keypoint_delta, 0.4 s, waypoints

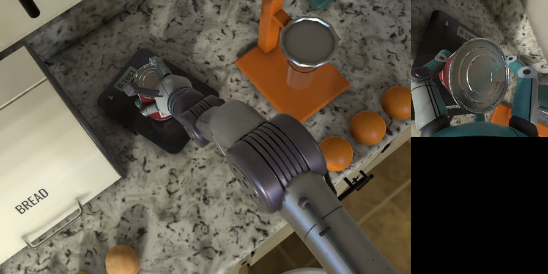R -138 831 423, -45 63 63, 68 -22 70, 75, tips 0 -55 122, 32 19 122, -35 20 123. Camera 918, -5 94 34, 100 5 0

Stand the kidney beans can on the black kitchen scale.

R501506501474510472530490530t500482499i529517500m473515499
